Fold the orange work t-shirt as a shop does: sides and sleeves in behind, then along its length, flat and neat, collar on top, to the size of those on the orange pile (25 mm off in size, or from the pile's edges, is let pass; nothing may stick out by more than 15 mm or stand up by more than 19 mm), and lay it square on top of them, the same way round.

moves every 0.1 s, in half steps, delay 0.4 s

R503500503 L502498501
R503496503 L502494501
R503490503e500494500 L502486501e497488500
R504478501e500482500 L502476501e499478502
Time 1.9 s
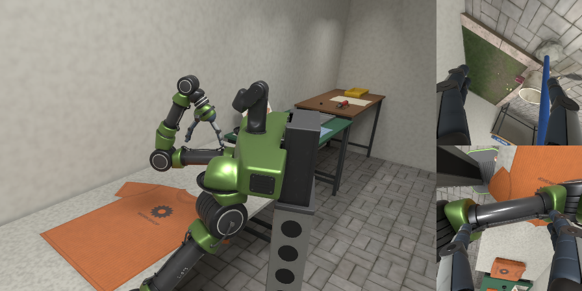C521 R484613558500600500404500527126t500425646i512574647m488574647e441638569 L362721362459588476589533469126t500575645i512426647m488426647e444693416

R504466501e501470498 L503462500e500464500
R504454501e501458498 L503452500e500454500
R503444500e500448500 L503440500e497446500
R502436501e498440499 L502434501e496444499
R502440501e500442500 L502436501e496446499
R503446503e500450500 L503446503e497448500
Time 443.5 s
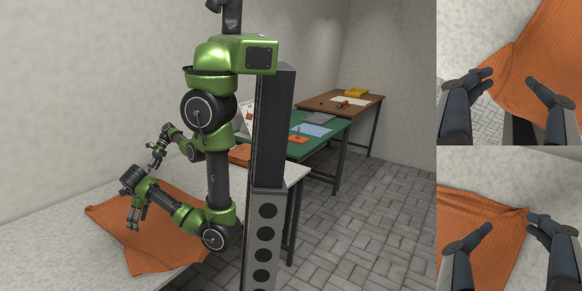C521 R408692650465594499526511596057t500462645i512536646m488536646e478639594 L425679505486599500524503597054t500536646i512465647m488465647e502645449

R495520490482512506500t500499500
R494524492483512504500t500498500i500502500m500502500
R494532495482512503500
R493538496480512501500t500498500i500502500m500502500
R491534495480512501500
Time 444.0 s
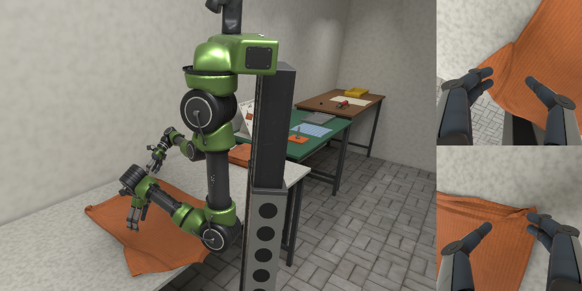C521 R407696649461592491535524591059t500461645i512537646m488537646e478639595 L425679505486599500524503597054t500536646i512465647m488465647e502645449

R488528492483510501500
R480516483
R474508472
R467502458
R462498452
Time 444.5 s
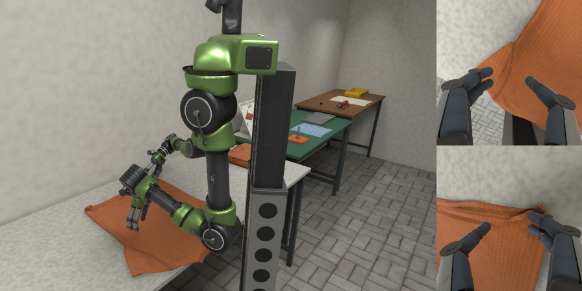C521 R405703648459589481542537583063t500459645i512539646m488539646e476637599 L425679505486599500524503597054t500536646i512465647m488465647e502645449

R459498449
R462498452
R465498454
R468498454
R467496456
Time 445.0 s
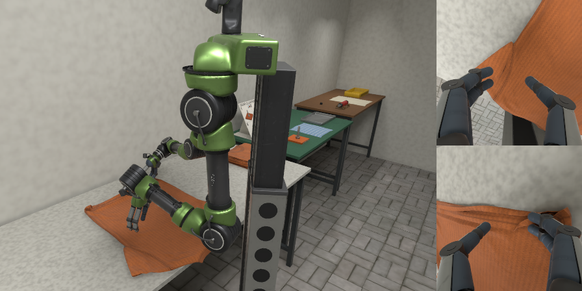C521 R398705641458589480543539581063t500459645i512539646m488539646e474637598 L425679505486599500524503597054t500536646i512465647m488465647e502645449

R470498455
R470498455
R471498457
R472496460
R472498460
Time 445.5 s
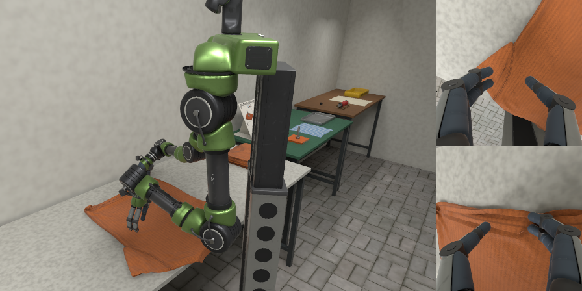C521 R391705632458589480543539581063t500459645i512539646m488539646e474639593 L425679505486599500524503597054t500536646i512465647m488465647e502645449

R473498461
R473498461
R475498462
R476498463
R484498476
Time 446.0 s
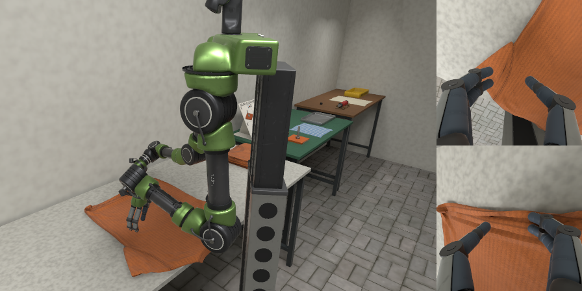C521 R384705623458589480543539581063t500459645i512539646m488539646e473640589 L425679505486599500524503597054t500536646i512465647m488465647e502645449

hold
hold
hold
R494486489501502498500t500501500i500499500m500499500
R486474480504504495500t500505500i500497500m500497500
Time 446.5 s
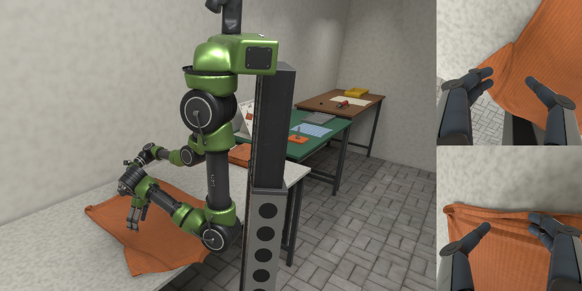C521 R379705617458589480543539581063t500459645i512539646m488539646e472640586 L425679505486599500524503597054t500536646i512465647m488465647e502645449

R480466472505504494500t500501500i500499500m500499500
R476464466507504492500t500505499i500496500m500496500
R475470462505504491500t500499500i500500501m500500501
R470474458506506490500
R468482454505506491500i500501500m500501500
R467484453505504491500
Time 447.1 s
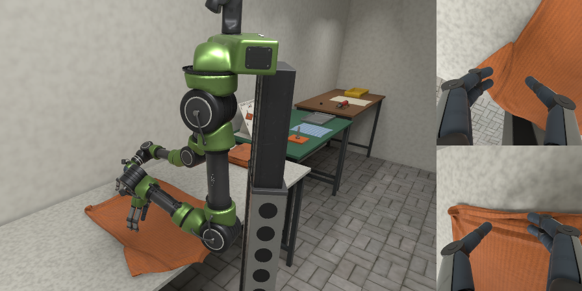C521 R377702614459590482545537581059t500462645i512538646m488538646e472641584 L425679505486599500524503597054t500536646i512465647m488465647e502645449

R467488450505504491500
R465488449507504492500
R463490445505504491500
R463490445505504491500
R462492443505504491500
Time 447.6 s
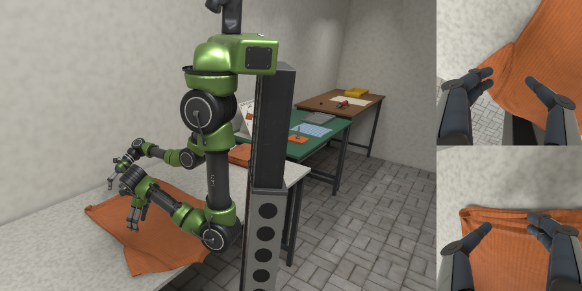C521 R371697606465593487551530581059t500461645i512537647m488538647e471641581 L425679505486599500524503597054t500536646i512465647m488465647e502645449

R463492442505504491500
R463494442505504491500
R465494443505504491500
R468496446504504493500
R468494448505504494500
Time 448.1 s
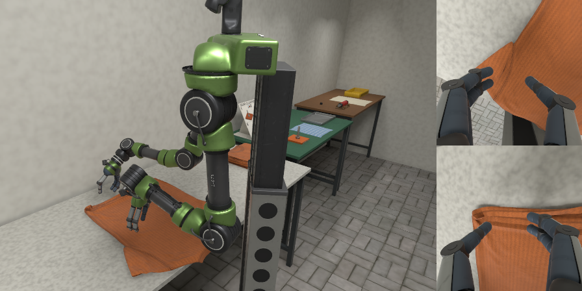C521 R363696595472596491555523580059t500461645i512538647m488538647e467640578 L425679505486599500524503597054t500536646i512465647m488465647e502645449

R471496451505504494500
R473498455504504495500
R482496469503502497500
hold
R500498494
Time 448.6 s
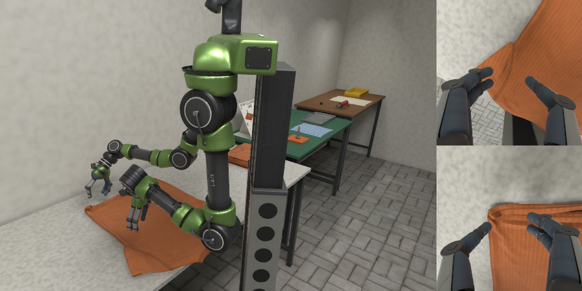C521 R354695582478597496559516579059t500461645i512538647m488538647e460638575 L425679505486599500524503597054t500536646i512465647m488465647e502645449

hold
hold
R498504499500500497500t500501500i500499500m500499500
R495510496500500494500
R491516495502500491500t500505500i500496500m500496500
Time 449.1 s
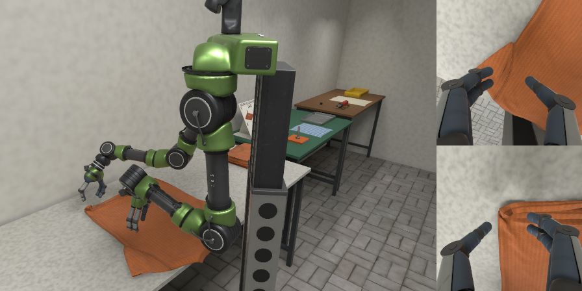C521 R351695577480598498560514579059t500461645i512538647m488538647e457637573 L425679505486599500524503597054t500536646i512465647m488465647e502645449

R491520495502500491500t500503500
R491522495504500490500t500506499i500495499m500495499
R491524495502502489500t500512497i500490498m500490498
R492526493502502489500t500503500i500498500m500498500
R492526493502502489500t500505500i500496500m500496500
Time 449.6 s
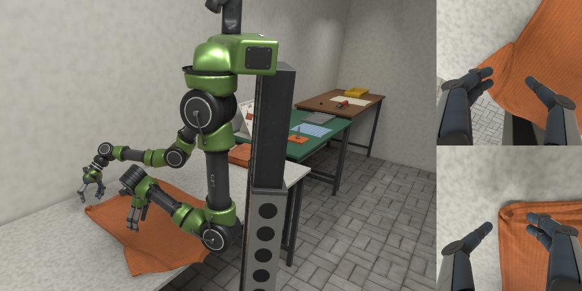C521 R350697577484599498561511579053t500464646i512535647m488535647e454636574 L425679505486599500524503597054t500536646i512465647m488465647e502645449

R495526493504500490500t500495502i500503501m500503501
R495524496504500490500t500497501i500501501m500501501
R500524497502500491500
R498520499502500494500
hold
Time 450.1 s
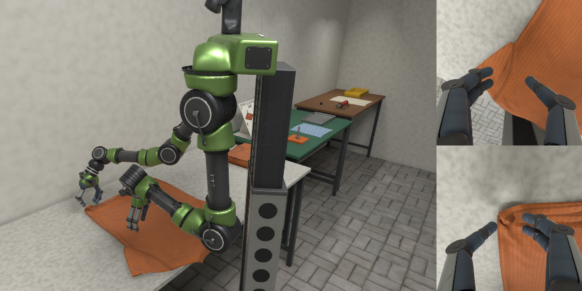C521 R348703576492600500562505578040t500472645i512529646m488529646e448633574 L425679505486599500524503597054t500536646i512465647m488465647e502645449

R501504498501500498500
hold
Rt500501500i500499500m500499500
Rt500506499i500495499m500495499
Rt500503500i500497500m500497500
